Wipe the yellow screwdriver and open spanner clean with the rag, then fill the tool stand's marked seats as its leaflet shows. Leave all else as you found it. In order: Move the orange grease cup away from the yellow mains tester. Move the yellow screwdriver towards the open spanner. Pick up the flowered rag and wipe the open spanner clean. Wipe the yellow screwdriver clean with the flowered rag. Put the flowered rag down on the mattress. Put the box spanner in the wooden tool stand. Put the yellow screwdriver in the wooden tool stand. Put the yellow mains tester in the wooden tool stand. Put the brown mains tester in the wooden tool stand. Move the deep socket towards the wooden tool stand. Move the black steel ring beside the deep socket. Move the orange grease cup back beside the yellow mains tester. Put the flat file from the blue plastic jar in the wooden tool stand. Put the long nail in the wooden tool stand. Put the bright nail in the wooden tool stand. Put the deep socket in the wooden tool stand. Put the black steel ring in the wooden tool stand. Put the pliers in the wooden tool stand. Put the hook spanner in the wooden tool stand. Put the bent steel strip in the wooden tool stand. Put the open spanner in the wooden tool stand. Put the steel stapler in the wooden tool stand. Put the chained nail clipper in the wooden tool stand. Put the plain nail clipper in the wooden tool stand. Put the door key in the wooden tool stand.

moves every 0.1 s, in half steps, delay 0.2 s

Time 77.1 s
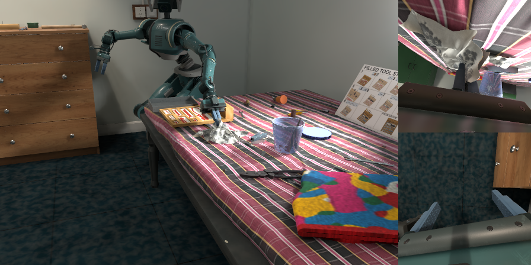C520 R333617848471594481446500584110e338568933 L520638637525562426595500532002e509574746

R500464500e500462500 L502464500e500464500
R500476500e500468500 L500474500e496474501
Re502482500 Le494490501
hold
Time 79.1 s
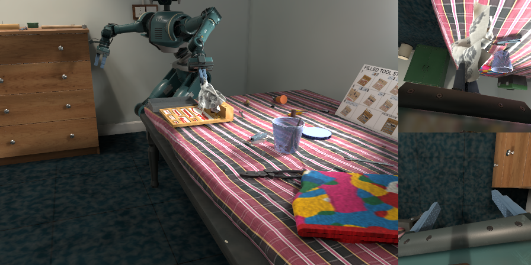C520 R333608848471594481446500584110e339557933 L499592648515571432598497519002e515524751

L412460532516516502500
L419462531514516502500
L450478521510510501500
L485492506
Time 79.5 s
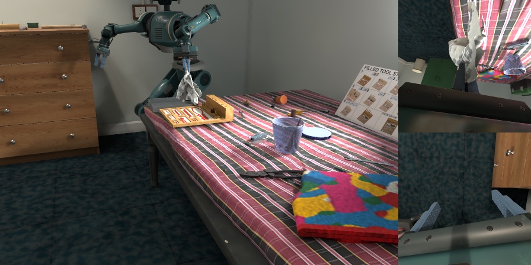C520 R333608848471594481446500584110e339557933 L480583655507579439600496506002e514522752

hold
hold
hold
L500500500
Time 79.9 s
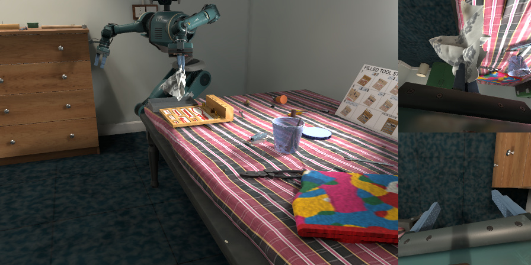C520 R333608848471594481445500584110e339557933 L478582656506580441600496505002e513522751

hold
hold
hold
hold
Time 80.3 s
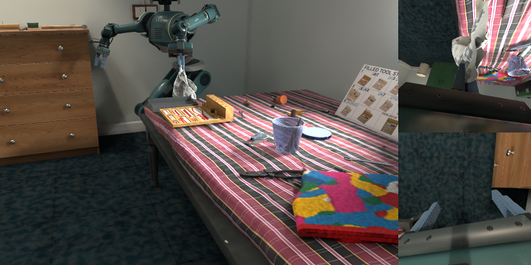C520 R333608848471594481445500584110e339557933 L478582656506580441600496505002e513522751

hold
hold
hold
hold
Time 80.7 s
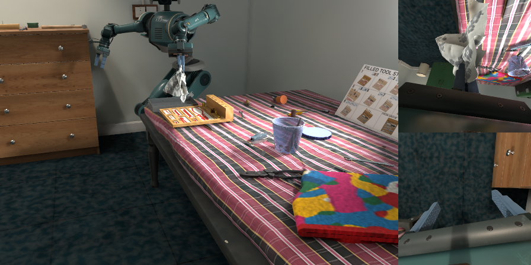C520 R333608848471594481445500584110e339557933 L478582656506580441600496505002e513522751

hold
hold
hold
hold
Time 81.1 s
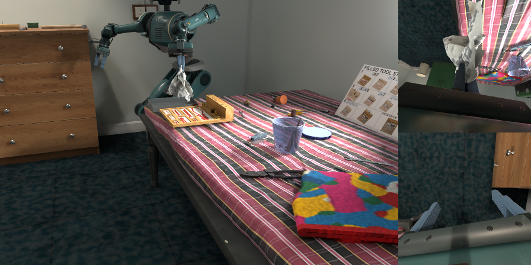C520 R333608848471594481446500584110e339557933 L478582656506580441600496505002e513522751

hold
hold
hold
hold
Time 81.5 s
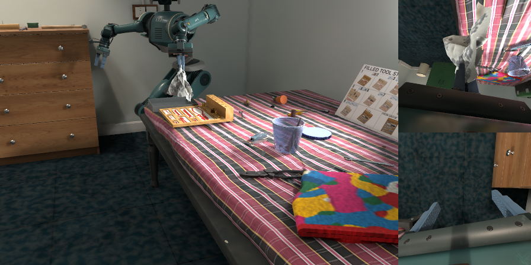C520 R333608848471594481445500584110e339557933 L478582656506580441600496505002e513522751

hold
hold
hold
hold
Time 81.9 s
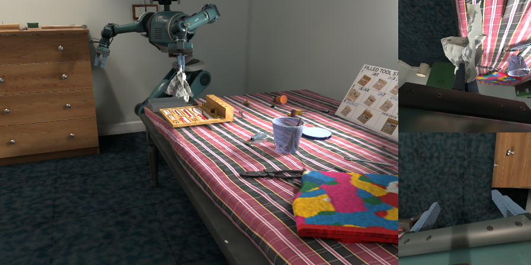C520 R333608848471594481445500584110e339557933 L478582656506580441600496505002e513522751

hold
hold
hold
hold
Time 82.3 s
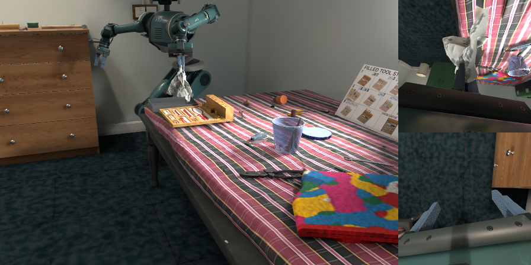C520 R333608848471594481445500584110e339557933 L478582656506580441600496505002e513522751

hold
hold
hold
hold
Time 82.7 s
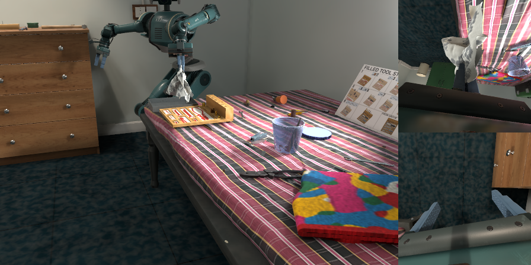C520 R333608848471594481445500584110e339557933 L478582656506580441600496505002e513522751

hold
hold
hold
hold
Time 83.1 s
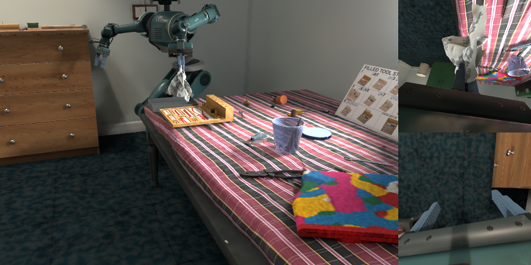C520 R333608848471594481445500584110e339557933 L478582656506580441600496505002e513522751

hold
hold
hold
hold
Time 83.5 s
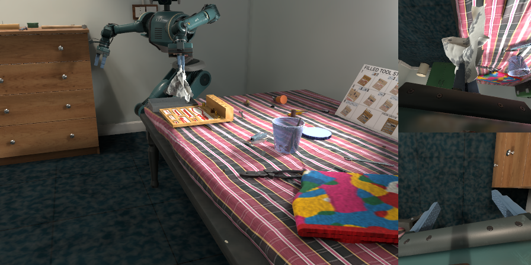C520 R333608848471594481445500584110e339557933 L478582656506580441600496505002e513522751

hold
hold
hold
hold
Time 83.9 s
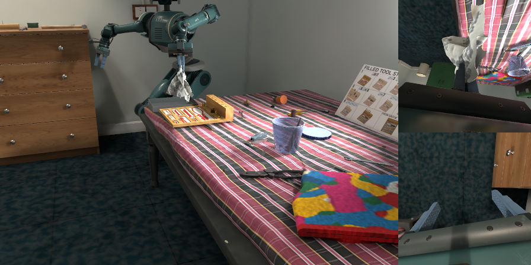C520 R333608848471594481445500584110e339557933 L478582656506580441600496505002e513522751

hold
B496501501
B488504504
B478507508
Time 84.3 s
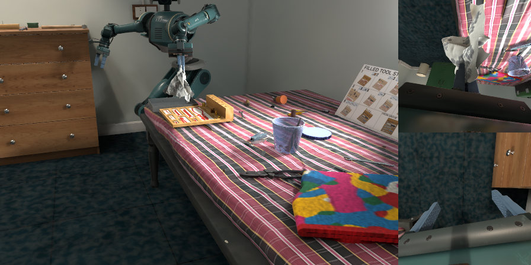C520 R333608848472594481445500584110e339557933 L479582656506580441600496505002e514522751

L502500500 B469510512
B460512515
B453514518
B447516520
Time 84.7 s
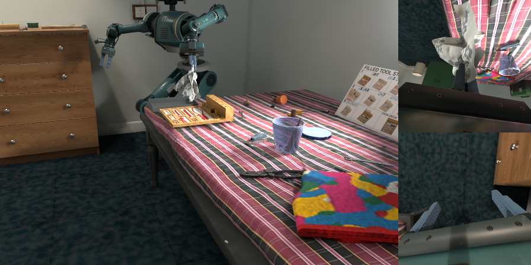C520 R347608848472594480443500582110e350557933 L499582661508580441600496508002e531522757

B442517521
B438518523
B436519524
B436519524
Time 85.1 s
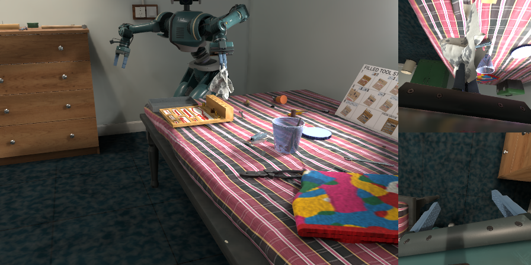C520 R370608849473594479438500579110e365557933 L532582670511580441599496514002e554522767

B438518523
B440518522
B444517521
B450515519
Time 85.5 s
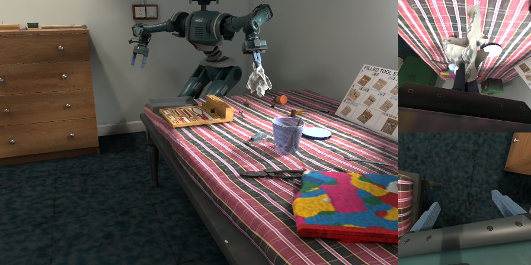C520 R400608851475594477433500574110e389557935 L574582685515580442598496521002e590522783

B457513516
B465511513
B473508510
B483505507
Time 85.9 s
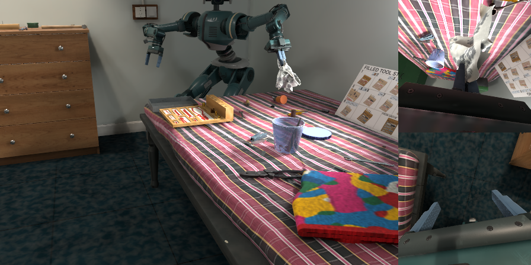C520 R424608855476594475428500570110e411557939 L608582700519580443596496527002e621522801

B492502503
hold
hold
hold
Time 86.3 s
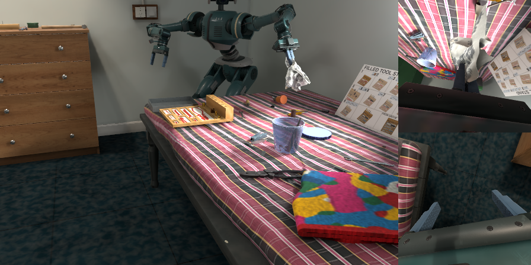C520 R429608856476594475427500569110e414557940 L615582703519580444596496528002e627522804

hold
hold
hold
B502503500
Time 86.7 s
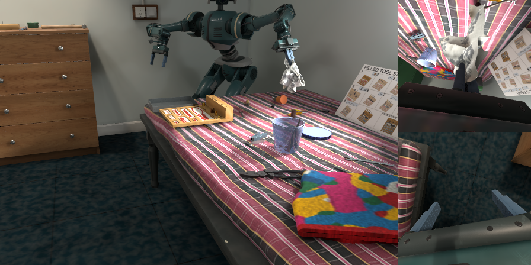C520 R428608856477594475427500569110e414557940 L615582703520580444596496528002e627522804

B504506499
B504506499
hold
hold
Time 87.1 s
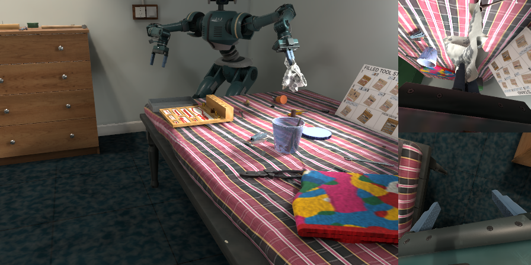C520 R429608854476594475428500569110e415557938 L615582701519580444596496528002e627522802

hold
hold
hold
hold
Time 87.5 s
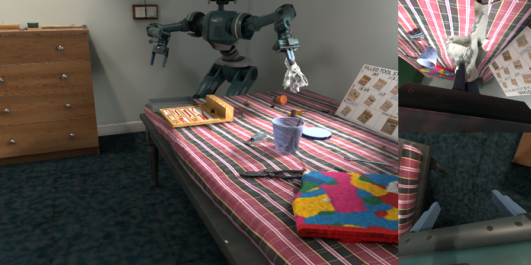C520 R429608854476594475428500569110e415557938 L615582701519580444596496528002e627522802

hold
hold
hold
hold
